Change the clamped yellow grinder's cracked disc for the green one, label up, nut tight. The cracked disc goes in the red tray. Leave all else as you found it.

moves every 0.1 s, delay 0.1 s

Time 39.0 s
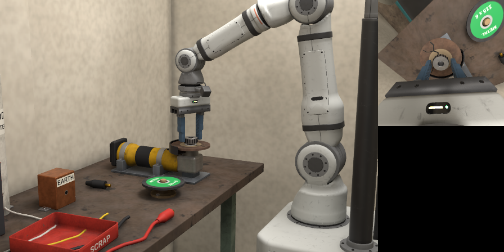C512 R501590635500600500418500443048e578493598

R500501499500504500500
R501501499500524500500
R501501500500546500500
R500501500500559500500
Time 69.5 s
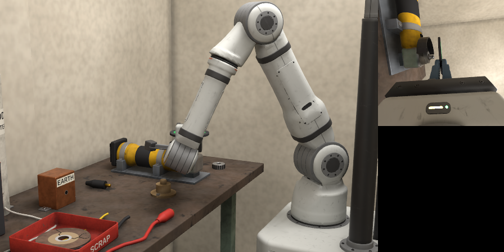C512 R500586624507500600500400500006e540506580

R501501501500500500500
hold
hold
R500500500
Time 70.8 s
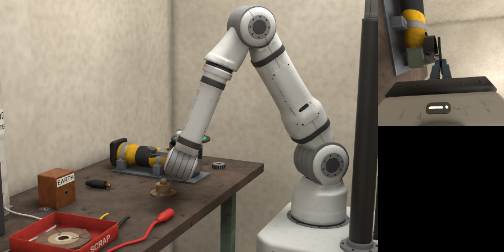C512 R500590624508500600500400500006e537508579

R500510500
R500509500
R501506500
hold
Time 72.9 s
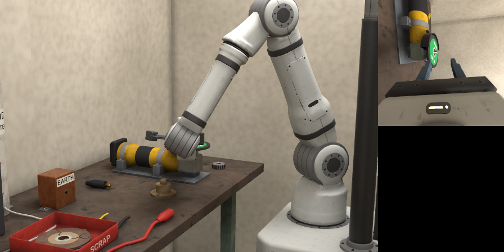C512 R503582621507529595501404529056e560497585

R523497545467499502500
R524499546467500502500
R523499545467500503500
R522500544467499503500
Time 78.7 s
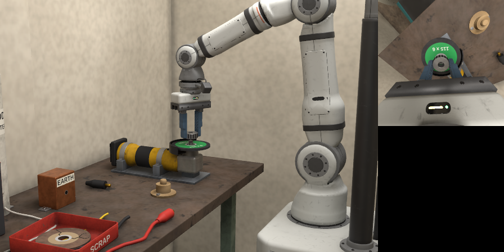C512 R501589635500600500418500443038e578493598

R500509500
hold
hold
R501503500500524500500
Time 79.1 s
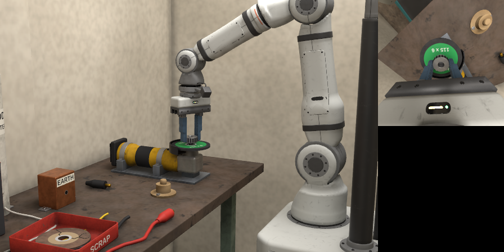C512 R501591635500600500418500443038e578493599

R501503500500549500500
R501503500500561500500
R500503500500562500500
R500503500500562500500
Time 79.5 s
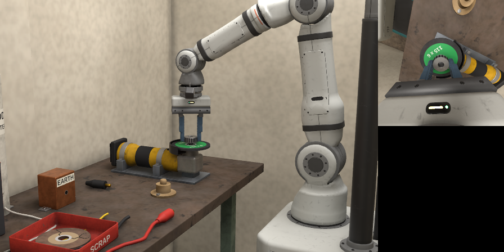C512 R501591635500600500401500515038e577493599

R500503500500562500500
R500503500500562500500
R500503500500563500500
R500503501500563500500
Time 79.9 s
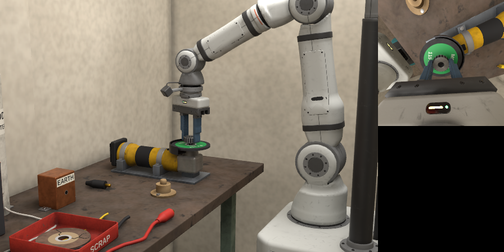C512 R501591635500600500448500585038e577493599

R500503501500563501500
R500503501500562501500
R500503501500562500500
R500503501500562500500
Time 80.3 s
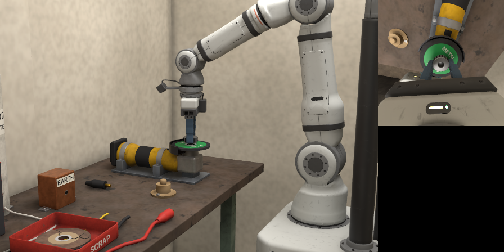C512 R501591635500600500532500595038e577493599

R500503501500563500500
R500503501500563500500
R500503501500562500500
R500503502500562500500
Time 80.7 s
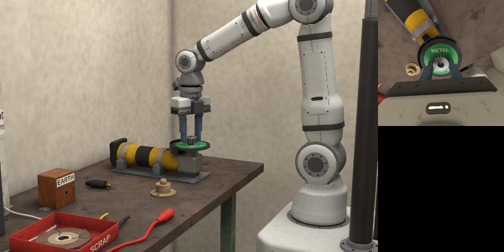C512 R501591635500600500593500537038e577493599

R500503502500563500500
R500503502501563500500
R500503502501562500500
R500503502500562500500
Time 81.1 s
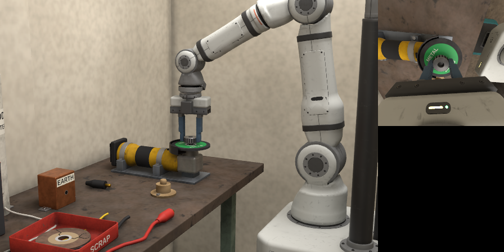C512 R501591635500600500588500452038e577493599

R501503502501563500500
R501503501501563500500
R501503501500558500500
R501503501500538500500
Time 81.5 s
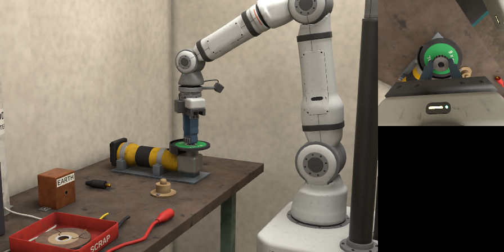C512 R501591635500600499522499402038e577493599

R501503501501516500500
hold
hold
R501503501500500500510
hold
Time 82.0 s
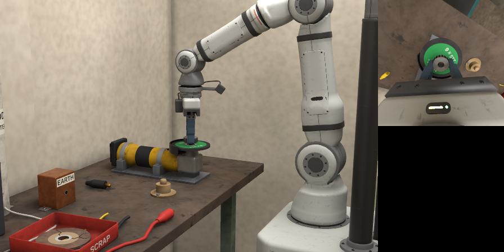C512 R501591635500600499508499400038e577493599

hold
hold
hold
hold
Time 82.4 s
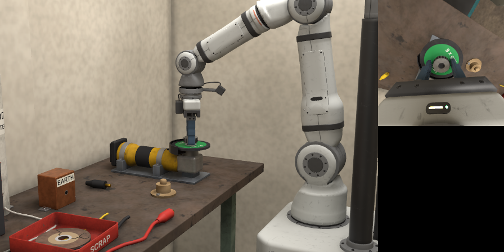C512 R501592635500600500508500400048e577493599

R500500500500496500500
R500500499500476500500
R500499499500454500500
R500499499501441500500
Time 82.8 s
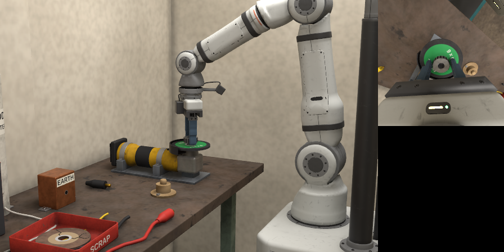C512 R501592635500600500539500408048e577493599

R500499500500439500500
R500500500500439500500
R500500500500439500500
R500500500500438500500
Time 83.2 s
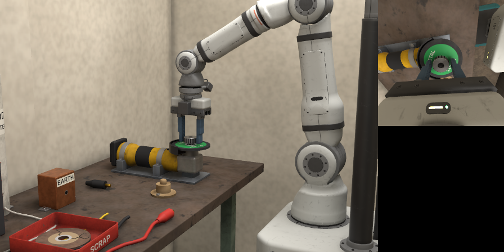C512 R501592635500600500595500470048e577493599

R500499500500438500500
R500500500500438500500
R500500500500438500500
R500500500500438499500
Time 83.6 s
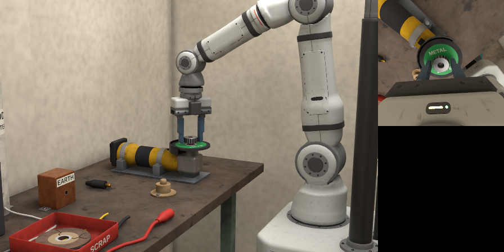C512 R501592635500600500584500554048e577493599

R500499500500439499500
R500499500500439500500
R500499500500438500500
R500500500500438500500
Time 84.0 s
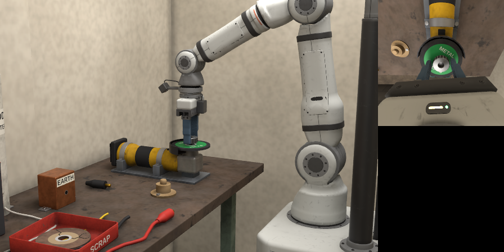C512 R501591635500600500513500599048e577493599

R500500500500438500500
R501500500500439500500
R501499500500439500500
R500500500500438500500
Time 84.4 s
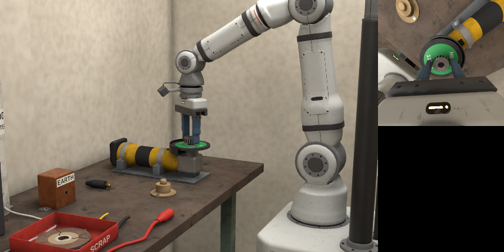C512 R501591635500600500432500574048e577493599

R500500500500438500500
R500500500500439500500
R500499500500439500500
R500499500500438500500
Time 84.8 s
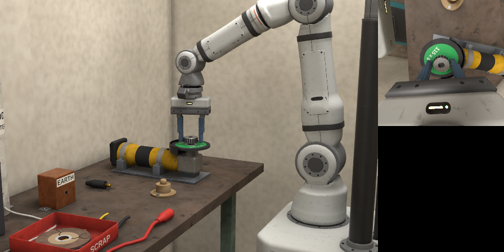C512 R501591635500600500400500495048e577493599

R500499500500442500460
R500500500500463500460
R500500500500485500460
R500500500500497500461
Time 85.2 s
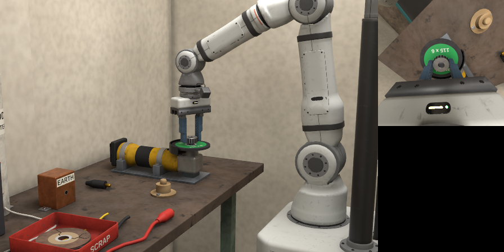C512 R501591635500600500418500443039e577493599

R500500500500504500500
R500500500500525500500
R500500500500547500500
R500501500500559500500
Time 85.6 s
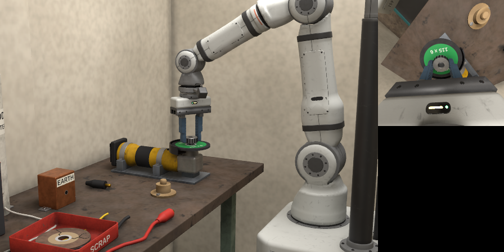C512 R501591635500600500404500473038e577493599

R500501500500561500500
R500501500500561500500
R501501500500562500500
R501501500500562500500
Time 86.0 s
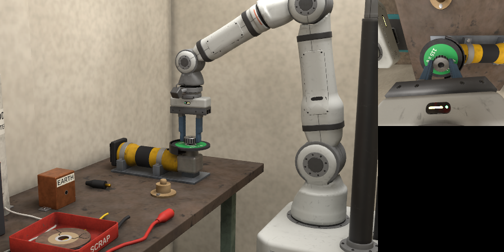C512 R501591635500600500417500556038e577493599

R501501500500562500500
R501501500500562500500
R501501500500562500500
R501501500500561500500
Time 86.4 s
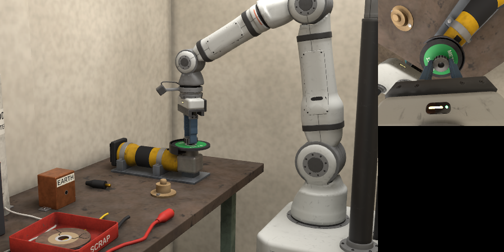C512 R501591635500600500490500599038e577493599

R501501500500561500500
R501501500500562500500
R501501500500562500500
R501501500500562500500
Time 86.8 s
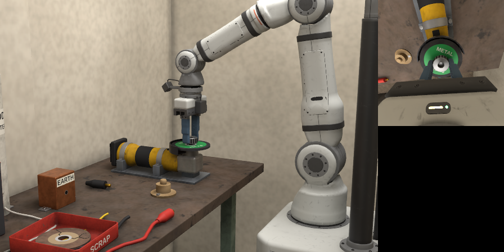C512 R501591635500600500569500572038e577493599

R501501500500562500500
R501501500500562500500
R501501499500562500500
R501501499500562500500
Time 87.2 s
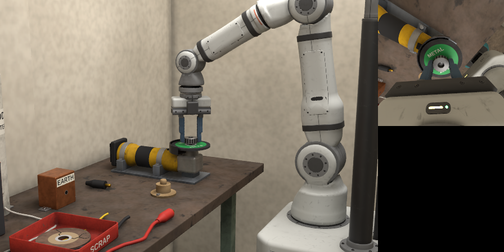C512 R501591635500600500600500493038e577493599

R500501499500561500500
R500501499500561500500
R500501500500562500500
R500501500500562500500
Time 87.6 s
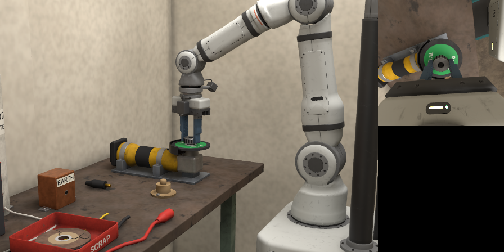C512 R501591635500600500559500419038e577493599

R500501500500558500500
R500501500500537500500
R500501500500515500500
hold
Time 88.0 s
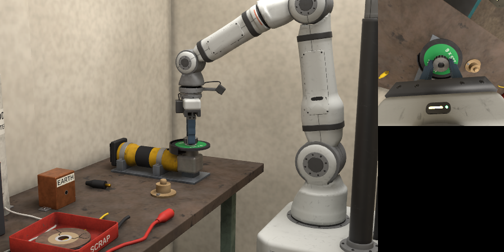C512 R501591635500600500508500400038e577493599

hold
R500500500500500500510
hold
hold
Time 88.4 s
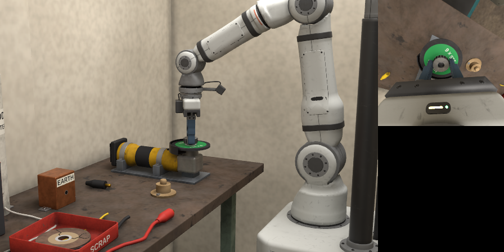C512 R501591635500600500507500400048e577493599

hold
R500500500500496500500
R500500500500475500500
R500500500500453500500
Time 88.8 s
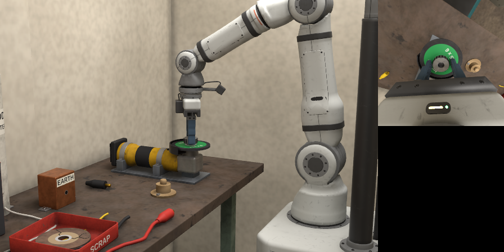C512 R501591635500600500520500402048e577493599

R500500500500441500500
R500500500500439500500
R500500500500438500500
R500500500500438500500
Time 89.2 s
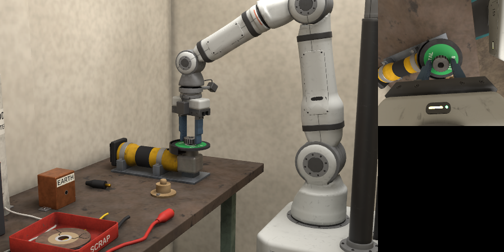C512 R501592635500600500587500451048e577493599

R500500500500439500500
R500500500500439500500
R500499500500438500500
R500499500500438500500
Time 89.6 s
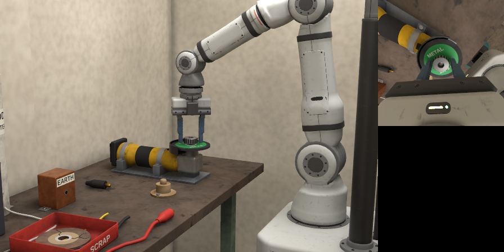C512 R501592635500600500594500535048e577493599

R500500500500439500500
R500500500500439499500
R500500500500438499500
R500500500500438500500
